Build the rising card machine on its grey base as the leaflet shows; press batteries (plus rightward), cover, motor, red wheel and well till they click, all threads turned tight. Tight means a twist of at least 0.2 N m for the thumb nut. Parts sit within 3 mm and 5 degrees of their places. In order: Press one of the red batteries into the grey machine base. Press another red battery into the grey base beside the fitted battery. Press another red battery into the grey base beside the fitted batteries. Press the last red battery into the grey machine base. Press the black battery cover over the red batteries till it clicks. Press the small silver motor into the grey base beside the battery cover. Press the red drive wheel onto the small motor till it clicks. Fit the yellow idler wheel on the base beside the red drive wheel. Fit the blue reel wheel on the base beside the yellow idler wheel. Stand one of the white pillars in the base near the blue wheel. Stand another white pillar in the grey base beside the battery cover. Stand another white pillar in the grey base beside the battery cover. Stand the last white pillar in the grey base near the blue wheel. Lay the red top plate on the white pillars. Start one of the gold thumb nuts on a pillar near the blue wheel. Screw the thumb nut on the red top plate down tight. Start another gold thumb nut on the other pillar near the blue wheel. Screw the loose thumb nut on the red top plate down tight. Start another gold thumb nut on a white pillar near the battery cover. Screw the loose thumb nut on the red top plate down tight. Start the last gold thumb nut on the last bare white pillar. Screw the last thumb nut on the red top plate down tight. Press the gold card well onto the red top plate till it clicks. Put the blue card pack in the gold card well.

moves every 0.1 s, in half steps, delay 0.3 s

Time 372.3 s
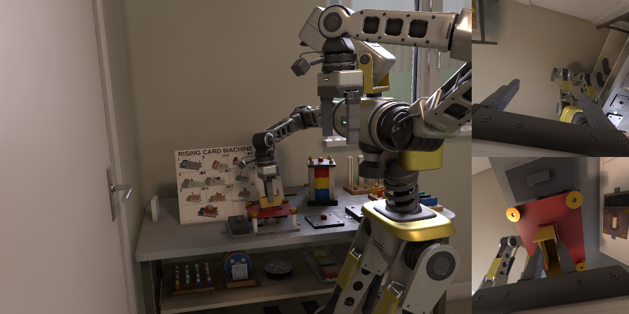C511 R522610596507599488485513598027e564542657 L546532447500600500485500599110e607495413

R501504502514500502500
R500506497525500506500
R500506497518500504500
R500508497
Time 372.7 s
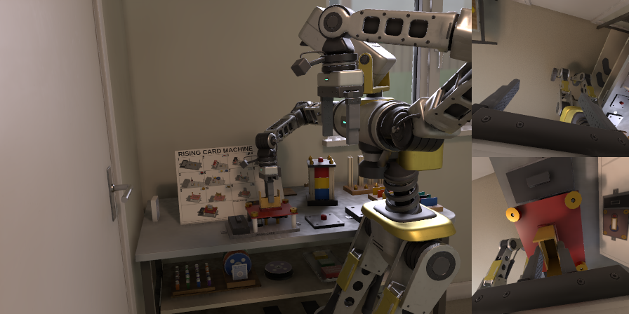C511 R522610597502599489485511598027e565538658 L546532447500600500485500599110e607495413

R502512499
R500516500500500500500
R500516500
R500518500
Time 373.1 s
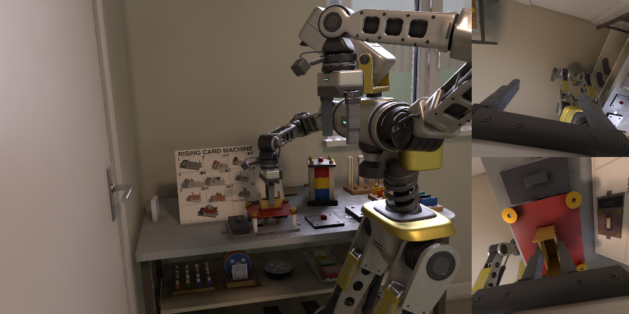C511 R522612596500600500485500599027e563549656 L546532447500600500485500599110e607495413

R500520500
hold
hold
R500508500
R500498500
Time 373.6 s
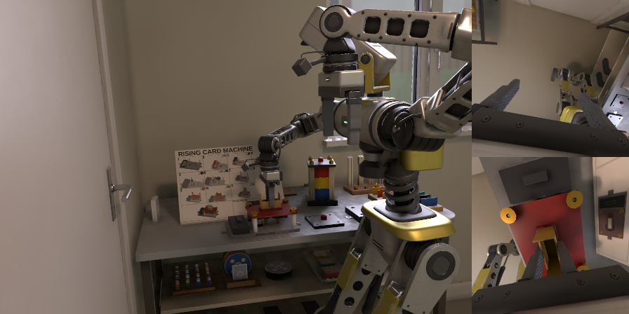C511 R522613596500600500485500599027e563550655 L547533447500600500485500599110e607494413

R500496500
hold
hold
hold
R500496500500500500510
